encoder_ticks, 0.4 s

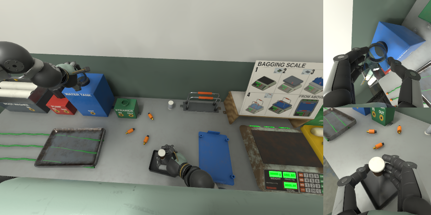R joints -14 42 -60 135 15 -43 99, 303 8 877, 53 57 -62, 73 -69 -1, 31, tips 0 -24 145, 23 20 146, 0 24 147, -23 20 146. L joints 120 77 -120 125 -63 -41 153, 578 433 1109, 71 28 -64, -59 -27 -76, 51, tips 0 33 145, 23 -27 146, 0 -36 147, -23 -28 146. Torso joints 797. Base. Head 3 54. Camera 125 5 1514, 59 3 -81, 5 -100 0
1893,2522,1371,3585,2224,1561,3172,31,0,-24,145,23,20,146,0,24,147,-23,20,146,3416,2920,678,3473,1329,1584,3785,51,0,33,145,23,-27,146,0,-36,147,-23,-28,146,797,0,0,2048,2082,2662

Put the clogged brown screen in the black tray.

1858,2550,1366,3575,2250,1612,3155,16,0,-13,141,23,15,145,0,14,144,-23,16,145,3416,2920,678,3473,1328,1584,3786,36,0,7,137,23,-17,143,0,-15,143,-23,-15,143,797,0,0,2048,2083,2662
